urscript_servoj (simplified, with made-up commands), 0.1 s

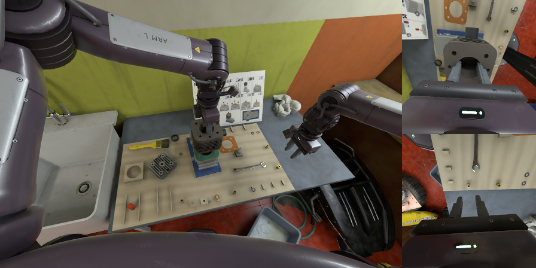R joints 95 61 -109 92 -75 2 13, 479 -360 943, 0 0 -100, 95 31 0, 30. L joints 122 3 -125 87 -58 34 -79, 498 1 1055, -2 0 -100, -95 -30 2, 36. Torso joints 791. Base. Head 3 52. Camera 126 3 1496, 61 3 -79, 5 -100 0
right: servoj([1.6625, 1.0724, -1.9109, 1.6131, -1.3101, 0.0366, 0.2249])
right: rq_move(185)
left: servoj([2.1255, 0.0541, -2.1883, 1.5119, -1.0202, 0.6012, -1.3854])
left: rq_move(171)
set_torso([0.791])
set_base([0.000, 0.000, 0.0000])
set_head([0.0525, 0.9079])

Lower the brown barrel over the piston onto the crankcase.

right: servoj([1.6633, 1.0674, -1.9108, 1.6044, -1.3122, 0.0408, 0.2217])
left: servoj([2.0977, 0.0552, -2.1913, 1.5231, -1.0069, 0.5516, -1.3510])
left: rq_move(138)
set_torso([0.790])
set_head([0.0508, 0.9076])
